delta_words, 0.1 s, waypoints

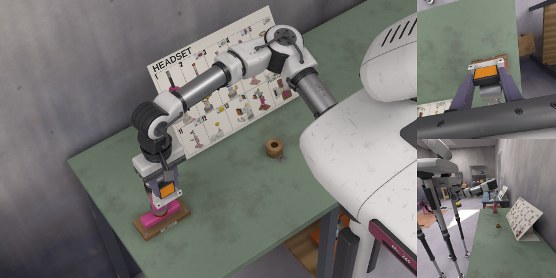R -206 1164 896, 0 100 0, -83 0 -56, 41. Base. Camera 1398, -7 75 66, 100 9 0

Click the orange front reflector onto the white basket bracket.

R left 1 down 4 away 1 close 10 B500500500
